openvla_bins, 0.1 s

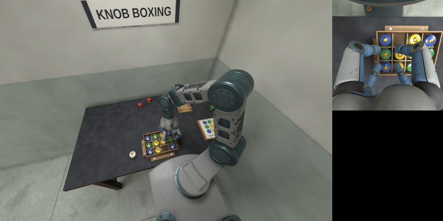R 25 160 701, 6 81 58, -85 -26 45, 54, tips 0 -36 157, 37 0 158, 0 37 157, -37 0 158. Base. Camera 741, 0 -64 -77

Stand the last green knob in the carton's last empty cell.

142 119 136 130 127 129 85 128 128 128 128 128 128 128 128 128 128 128 128 128 128 128
